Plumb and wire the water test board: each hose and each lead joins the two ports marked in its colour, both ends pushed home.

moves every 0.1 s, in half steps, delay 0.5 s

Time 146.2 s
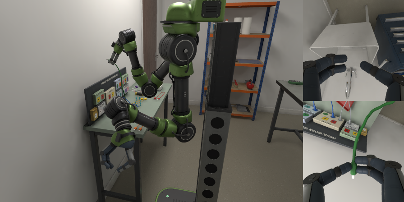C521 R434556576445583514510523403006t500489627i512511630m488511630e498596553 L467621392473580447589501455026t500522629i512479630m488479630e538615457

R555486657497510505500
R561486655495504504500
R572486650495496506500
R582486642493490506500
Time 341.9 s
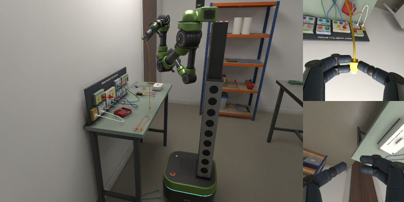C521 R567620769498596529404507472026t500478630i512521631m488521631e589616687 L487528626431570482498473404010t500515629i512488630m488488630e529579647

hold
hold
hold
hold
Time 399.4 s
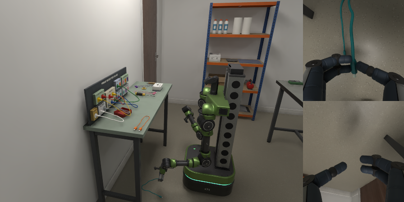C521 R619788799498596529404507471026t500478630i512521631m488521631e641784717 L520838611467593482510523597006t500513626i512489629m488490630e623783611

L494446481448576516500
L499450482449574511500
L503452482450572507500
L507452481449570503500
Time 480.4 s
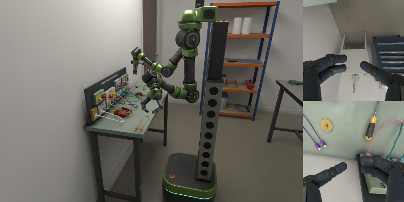C521 R462620744490599497508498400026t500478629i512521630m488522630e541602700 L499621512472580447589501455026t500522630i512479630m488479630e570615577

R487626562502486501500
R490608543
R495586525
R498552509
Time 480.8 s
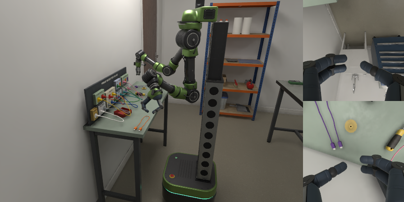C521 R465630764490599496526499403026t500478629i512521630m488522630e544601706 L499621512472580447589501455026t500522630i512479630m488479630e570615577

R500524500501500502500
hold
hold
hold
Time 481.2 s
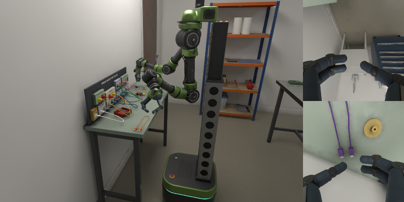C521 R462651777490599496535499406026t500478629i512521630m488522630e544599711 L499621512472580447589501455026t500522630i512479630m488479630e570615577

hold
hold
R499496498
hold
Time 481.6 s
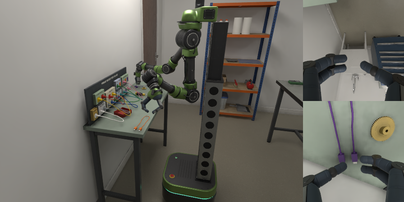C521 R462658778490599496535500406026t500478629i512521630m488522630e543599712 L499621512472580447589501455026t500522630i512479630m488479630e570615577

R499496498
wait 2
R502516491
R502532485
R504542484
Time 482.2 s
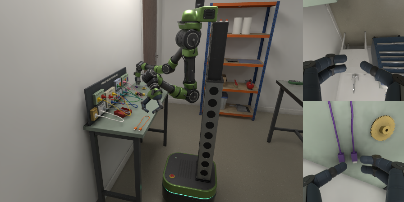C521 R462658778489599496535500406026t500478629i512521630m488522630e543599712 L499621512472580447589501455026t500522630i512479630m488479630e570615577

R502538491
R502530499
R499522504
R500516506
R499514504
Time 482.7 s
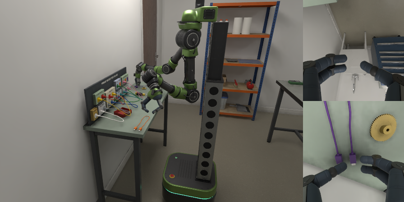C521 R462662776490599496535500406026t500478629i512521630m488522630e543599711 L499621512472580447589501455026t500522630i512479630m488479630e570615577

hold
hold
Rt500499501
hold
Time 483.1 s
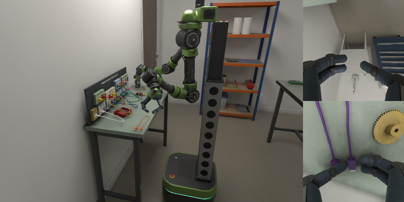C521 R461667776489599496535500406026t500478629i512521630m488522630e543598712 L499621512472580447589501455026t500522630i512479630m488479630e570615577

Ri500500501
hold
R502502499t500504501i500492501m500492501
Ri500495500m500490500
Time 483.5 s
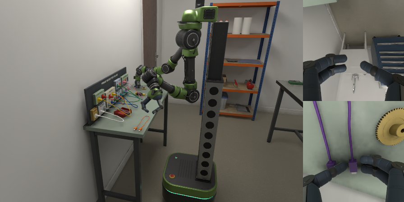C521 R461668777489599496535500406026t500478629i512521630m488522630e542598712 L499621512472580447589501455026t500522630i512479630m488479630e570615577

Rt500505500i500495500m500495500
Rt500505500i500495500m500495500
Rt500505500
Rt500501499i500499499m500498499
Rt500505496i500496497m500495497
Rt500510493i500493495m500492495
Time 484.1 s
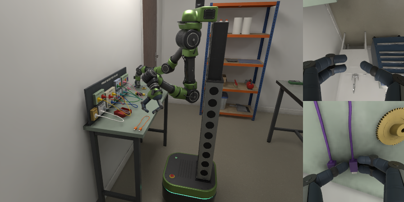C521 R461668777489599496535500406015t500482629i512516631m488514631e542598712 L499621512472580447589501455026t500522630i512479630m488479630e570615577

Rt500511493i500492496m500492495
Rt500510495m500492496
hold
R502500499
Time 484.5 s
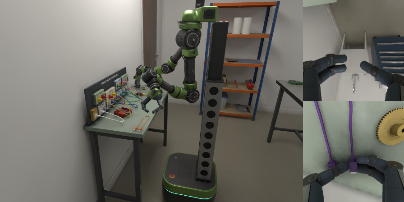C521 R461668777489599496535500406012t500484629i512514630m488513630e542598712 L499621512472580447589501455026t500522630i512479630m488479630e570615577

R502492499
R502476499
R502448499
R502414499t500506498i500494498m500494497
R501412498
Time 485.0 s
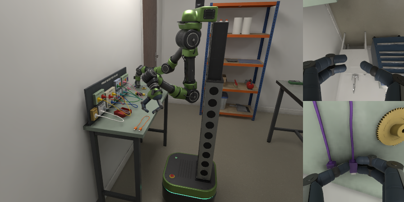C521 R461669777489599496535500406010t500486627i512513629m488512630e542598712 L499621512472580447589501455026t500522630i512479630m488479630e570615577

R501438498
hold
hold
Ri500494497
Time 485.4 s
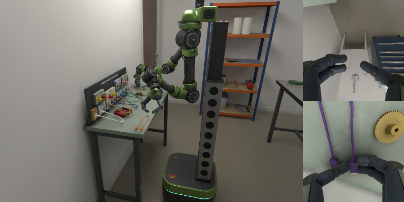C521 R461662777489599496535500406010t500486628i512514630m488513630e543599712 L499621512472580447589501455026t500522630i512479630m488479630e570615577

hold
R502494499
R502472499
R502442499500502500500
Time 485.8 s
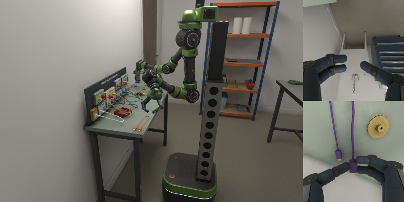C521 R461654777489599496535500406011t500485628i512513630m488513630e543599711 L499621512472580447589501455026t500522630i512479630m488479630e570615577

R505404503500506500500
R507374504498512501500
R511352507496524501500
R512342507492538502500t500508496i500493496m500493497
R513338509490552503500t500509495i500492496m500492496
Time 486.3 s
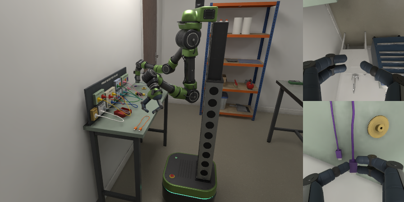C521 R461653777489599496535500406011t500485628i512513630m488513630e543599711 L499621512472580447589501455026t500522630i512479630m488479630e570615577

R516336510490560503500t500510494i500491495
R516336510493564506500
R515334508501562510500m500491495
R514336506509554516500t500510495
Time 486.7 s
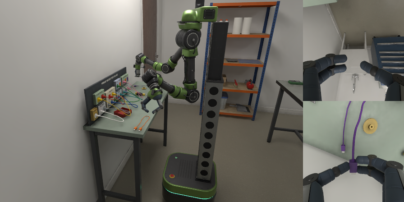C521 R462634778489599496529499404011t500485628i512513630m488513630e541597713 L499621512472580447589501455026t500522630i512479630m488479630e570615577

R514336504518542520500
R513336502527532521500
R513336500532524517500
R513336500533520513500
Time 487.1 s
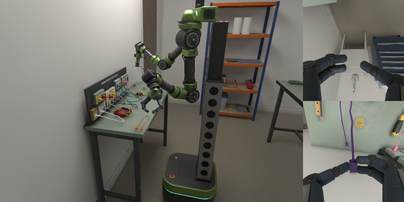C521 R464603780484599496492495400010t500486628i512513630m488513630e532587720 L499621512472580447589501455026t500522630i512479630m488479630e570615577

R510336499532520509500
R511338497531522505500
R516340489528522504500
R531348470530522508500
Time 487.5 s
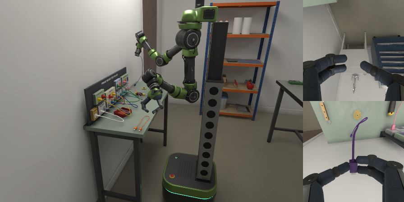C521 R466574782473595513468504405010t500486628i512513630m488512630e526580721 L499621512472580447589501455026t500522630i512479630m488479630e570615577

R548362446531522512500
R571396416529522519500
R587432393527520521500
R594472376521516521500
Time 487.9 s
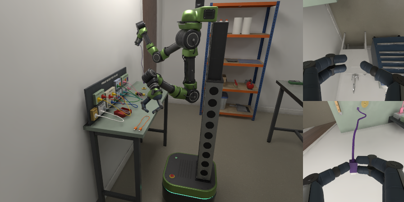C521 R467546782471589534456519412010t500486628i512513630m488512630e517569721 L499621512472580447589501455026t500522630i512479630m488479630e570615577

R596498367516512520500
R587512359510506518500
R575518354505500517500
R557518349502492514500
